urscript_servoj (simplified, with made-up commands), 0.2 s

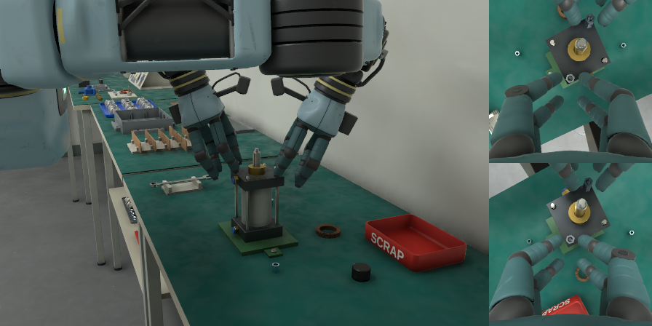R joints 93 26 -98 79 118 -89 -12, 453 -63 124, -38 20 -90, 46 89 0, 19, tips 18 -17 131, 19 18 131, -19 17 131, -19 -17 131. L joints 111 25 -110 131 -104 66 -8, 365 7 124, 33 -16 -93, -46 -89 -1, 20, tips 18 18 131, 19 -18 131, -19 -17 131, -19 18 131. Torso joints 658. Base. Camera 120 -714 359, 35 89 -29, 93 -36 -1
right: servoj([1.6182, 0.4515, -1.7059, 1.3806, 2.0681, -1.5493, -0.2033])
right: rq_move(212)
right: set_thumb([0.018, -0.017, 0.131])
right: set_index([0.019, 0.018, 0.131])
right: set_middle([-0.019, 0.017, 0.131])
right: set_ring([-0.019, -0.017, 0.131])
left: servoj([1.9377, 0.4429, -1.9133, 2.2824, -1.8231, 1.1532, -0.1429])
left: rq_move(210)
left: set_thumb([0.018, 0.018, 0.131])
left: set_index([0.019, -0.018, 0.131])
left: set_middle([-0.019, -0.017, 0.131])
left: set_ring([-0.019, 0.018, 0.131])
set_torso([0.658])
set_base([0.000, 0.000, 0.0000])

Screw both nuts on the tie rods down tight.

right: servoj([1.6226, 0.2087, -1.7246, 1.1660, 1.9862, -1.7659, -0.7707])
right: rq_move(235)
right: set_thumb([0.018, -0.013, 0.131])
right: set_index([0.019, 0.012, 0.131])
right: set_middle([-0.019, 0.012, 0.131])
right: set_ring([-0.019, -0.013, 0.131])
left: servoj([1.9232, 0.1986, -1.8632, 2.1301, -1.7271, 1.3941, 0.5276])
left: rq_move(229)
left: set_thumb([0.018, 0.014, 0.131])
left: set_index([0.019, -0.014, 0.131])
left: set_middle([-0.019, -0.013, 0.131])
left: set_ring([-0.019, 0.014, 0.131])
set_base([0.000, 0.000, 0.0001])
